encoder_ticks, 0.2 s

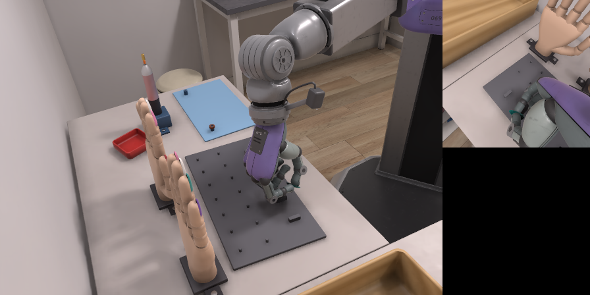R joints 20 83 155 14 -73 5, 675 -154 834, -33 40 -85, 84 -29 -46, 0, tips 17 39 104, 19 54 103, 7 34 78, -9 30 71, -17 31 63. Torso joints 630. Base. Camera 1126 35 1312, -64 -47 -61, -52 85 -11
2277,2993,155,2202,1213,2100,0,17,39,104,19,54,103,7,34,78,-9,30,71,-17,31,63,630,0,0,2048

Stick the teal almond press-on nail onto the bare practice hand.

2277,3005,195,2177,1124,2182,0,18,42,103,19,53,102,7,34,78,-9,30,70,-17,31,64,630,0,0,2048
